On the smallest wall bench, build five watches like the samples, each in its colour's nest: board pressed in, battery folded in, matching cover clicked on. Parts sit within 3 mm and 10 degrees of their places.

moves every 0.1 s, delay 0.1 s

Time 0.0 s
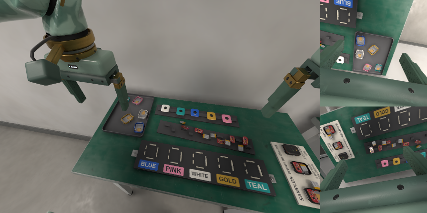C548 R569546289500600500403500522110e627513250 L466556310500600501403500523110e396513303

hold
R500497499 L500497499
R500492498e499490496 L500492499e499487495
R499484498501500500500e498481493 L500484498501500500500e499477491
R499477497e496473491 L499477497e499470488
R500473498e495472492 L499473497e500469488
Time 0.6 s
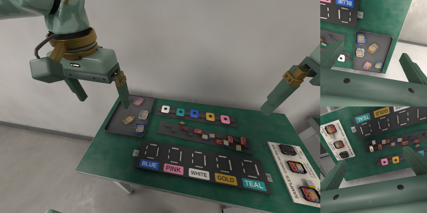C548 R569546291500600500403500522110e627513251 L467555311500600501403499523110e397513303

R500473500e495473492 L500473500e501470490
R500478500e496476494 L500478500e501475492
R500480499e497477494 L500480499e501477493
R500480499e497477494 L500480499e501476493
R500477499e496475494 L500477500e501474492
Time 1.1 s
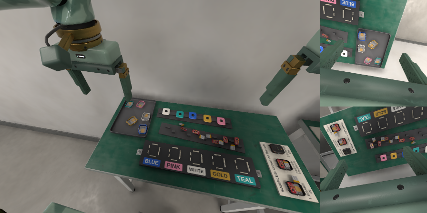C548 R570545296500600500403500522110e626511252 L468554316500600501403499523110e398509303

R500479500e496476494 L500479500e501476493
R500481500e497479495 L500482500e501479494
R501482500e497480496 L500482500e501480495
R501481500e497478495 L500481500e501478494
R500481500e497477495 L500481500e501477494
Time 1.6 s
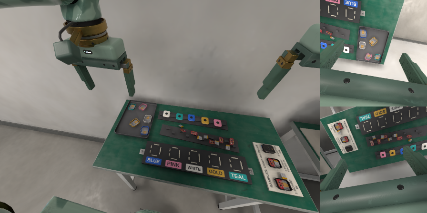C548 R572545300500600500403500522110e625510254 L469554321500600501403499523110e400508305

R500480500e496477496 L500480500e502476494
R500483501e497479497 L500483500e502478495
R500488501e498482497 L500488501500500500500e501481496
Re499490499 Le501489498
R500499500499500500500
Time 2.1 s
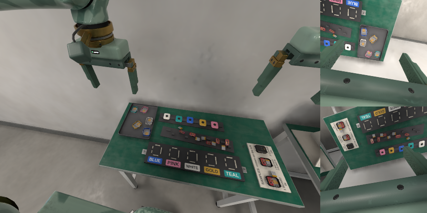C548 R573547305500600500403500522110e624509256 L470557326500600501403499523110e402507306

hold
R500499500500500500500
hold
B500499500
B502493497
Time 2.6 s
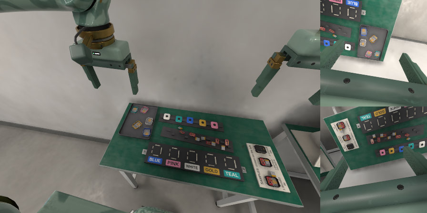C548 R573548305500600500402500522110e624508256 L470557326500600501403499523110e402506306

B506481492
B510468486
B513455480
B515446477
L502499499 B516441475
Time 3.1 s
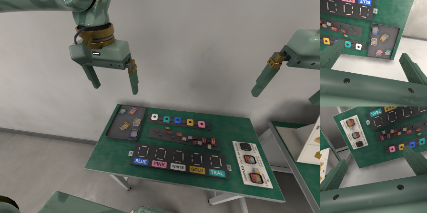C548 R573548305500600499403500522110e621508257 L470557326500600501403500523110e398506305

B517440474
B517441474
B515446477
B513453480
B510466485
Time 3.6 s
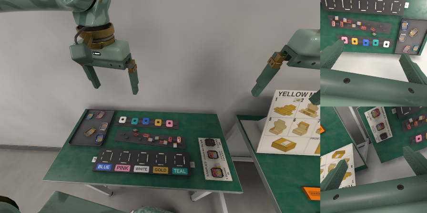C548 R573548305500600500402500522110e621508256 L470557326499600501403499523110e398506305

B507479490
hold
hold
hold
hold
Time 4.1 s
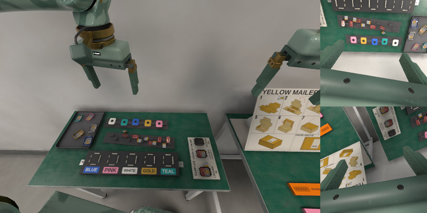C548 R573548305500600500402500522110e625508256 L470557326500600501403499523110e402506306

hold
hold
hold
L492506502500500500460
L485514506500501500460
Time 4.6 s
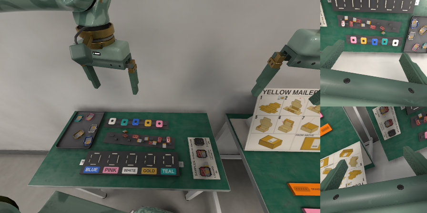C548 R573548305500600500402500522110e624508256 L470557326500600501403499523110e402506306

L476524510500501500460
L468531513500501500476
L462536515500501500500
L459539517500501500500
L458541518500502500500
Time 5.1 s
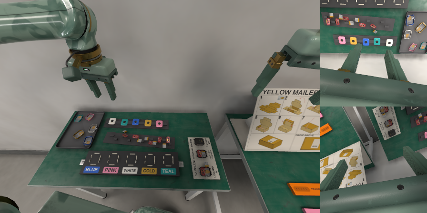C548 R573548305500600500402500522110e624508256 L455572332500600500403500525046e392517303

L457542518
L457542518501502501500
L457541518
L458541518501502500500
L458542518
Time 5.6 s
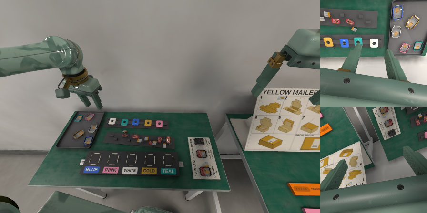C548 R573548305500600500402500522110e624508256 L436592341500600500404500528046e381532295

L457542518500502500500
L457541518
L458541519501502500500
L459541519
L462538517501501500500
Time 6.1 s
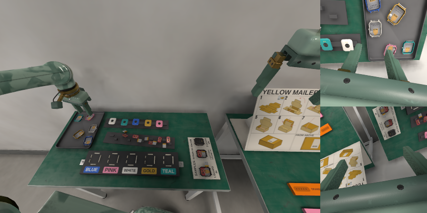C548 R573548305500600500402500522110e624508256 L411616351500600500405500531046e378539291

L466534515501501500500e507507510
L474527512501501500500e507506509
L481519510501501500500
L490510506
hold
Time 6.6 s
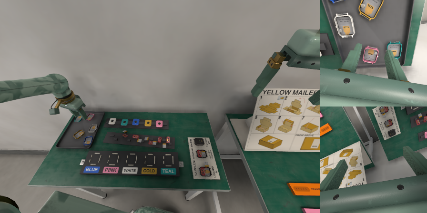C548 R573548305500600500402500522110e624508256 L397631357500600499406501533046e381544295

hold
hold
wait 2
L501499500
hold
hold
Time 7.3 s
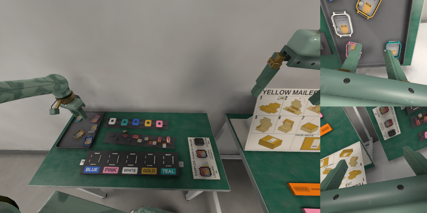C548 R573548305500600500402500522110e624508256 L396631358500600500406500533046e382545296

hold
L506499500
L513499501499499500500
L521503502498499500500
L525508502498498500500
L522511501
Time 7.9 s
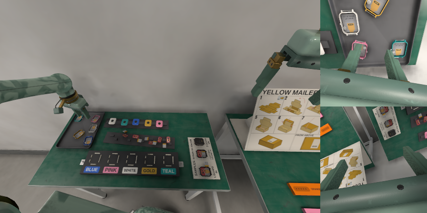C548 R573548305500600500402500522110e624508256 L401631359500600499405501532046e383545298

L516510501499499499500
L509507500
hold
hold
hold
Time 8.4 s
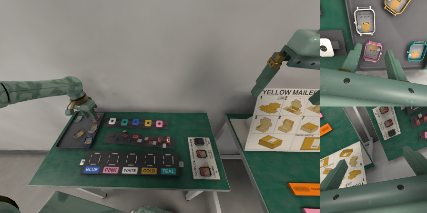C548 R573548305500600500402500522110e624508256 L409636359501600497405502530046e387547301

hold
L500504501501499501500
L500509501502499501500
L500512500
L500511500
L500508500
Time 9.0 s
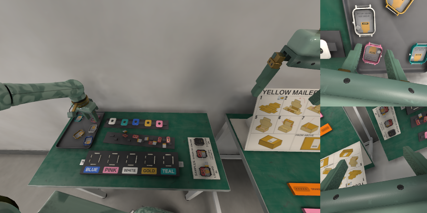C548 R573548305500600500402500522110e624508256 L409639360500600499405501530046e388548302

L500505500
L500502499
hold
L500500499500500500486
L500500500
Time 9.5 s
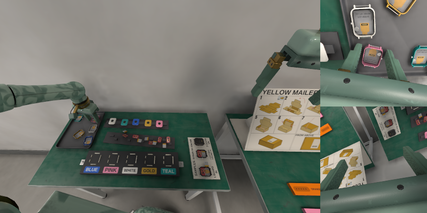C548 R573548305500600500402500522110e624508256 L409641360500600499405500530041e388550302

hold
hold
L500500500500500501494
hold
hold
hold
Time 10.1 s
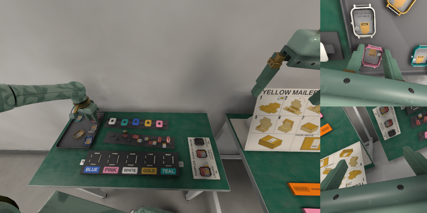C548 R573548305500600500402500522110e624508256 L409641360499600499405500530036e389550303

L500497499
L500493499
L500488500
L501485499
L506483492500499500500
L512483483500497500500
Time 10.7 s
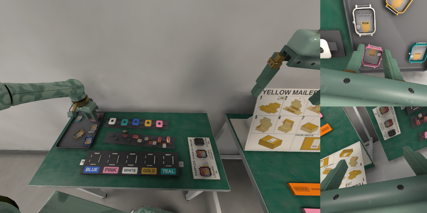C548 R573548305500600500402500522110e624508256 L409637360499600499405500530036e387548302

L520485471500496500500
L526486462500495500500
L532488456500494500500
L535491452499493500500e491492489
L537494449499493500500
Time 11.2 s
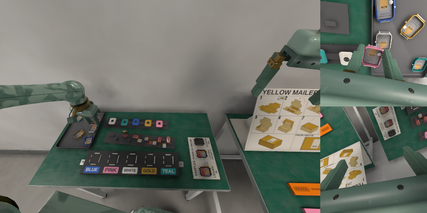C548 R573548305500600500402500522110e624508256 L420630344499600500403499522036e380544294

L537497449499493500500
L537502448499493499500
L537506448499493499500
L535509452500493500500
L531510458500494500500
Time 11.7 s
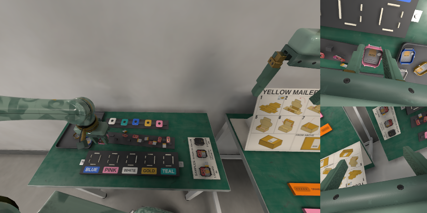C548 R573547305500600500402500522110e624508256 L439629318499600499400499510036e380543293

L525512466499495499500
L518513475499497499500
L510509486
hold
hold
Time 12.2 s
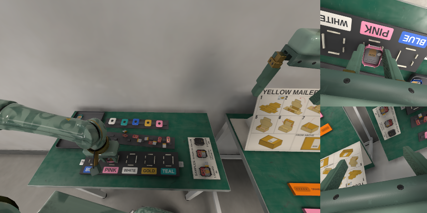C548 R573548305500600500402500522110e624508256 L450635302499600499400499503036e386549300

L500499501500499500500
hold
hold
L500503499500501500500
L499506499500502500500
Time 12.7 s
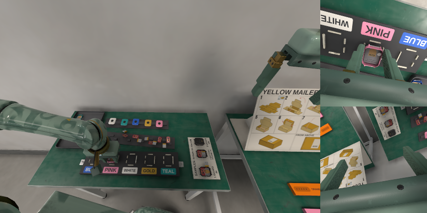C548 R573548305500600500402500522110e624508256 L450635302499600499400499502036e386549300

L499507499
L500507499
L500506499
L500504500
hold
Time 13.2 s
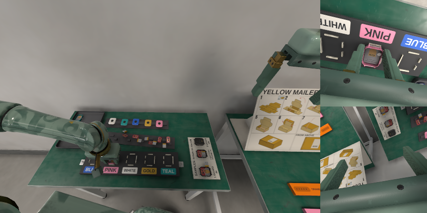C548 R573548305500600500402500522110e624508256 L450639302499600499400499503036e387551301

L500500500500500500510
hold
hold
L500500499
hold
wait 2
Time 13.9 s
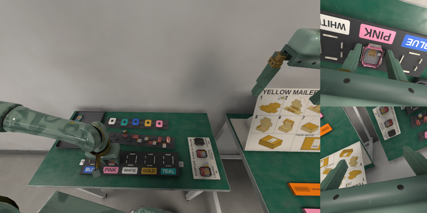C548 R573548305500600500402500522110e624508256 L450639302499600499400499503046e387551301

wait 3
L499500499
hold
hold
L500499500
L500498500
L500493500
L498488501
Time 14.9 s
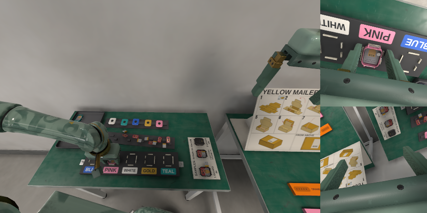C548 R573548305500600500402500522110e624508256 L450639302499600499400499503046e387551300

L492485505500502500500
L484485510500505500500
L473486516500507500500
L463487522500509500500
L456489526500512500500
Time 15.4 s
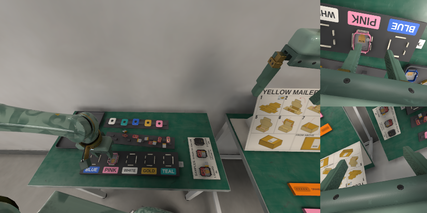C548 R573548305500600500402500522110e624508256 L444632306500600499400500509046e380546294

L453492528501513500500
L451495529501513500500
L451499529500513500500
L452503529500514501500
L452506529501514501500
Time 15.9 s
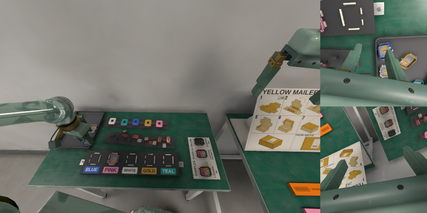C548 R573548305500600500402500522110e624508256 L420629321501600499405501531046e371542278

L455509527501513500500
L459512524501511500500
L469513519501509501500
L478513514501507501500
L489508507e503499508
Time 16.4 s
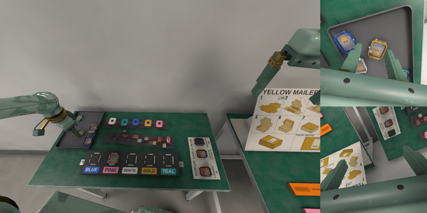C548 R573548305500600500402500522110e624508256 L397634335500600500414500551046e371542278

hold
L500499500
hold
L500501499500501500500
L500505498499504500500
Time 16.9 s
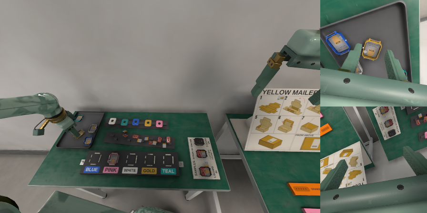C548 R573548305500600500402500522110e624508256 L395636336500600500415500553046e372543280

L500509496498507501500
L500511497499506501500
L500510499
L500507499
L500505499
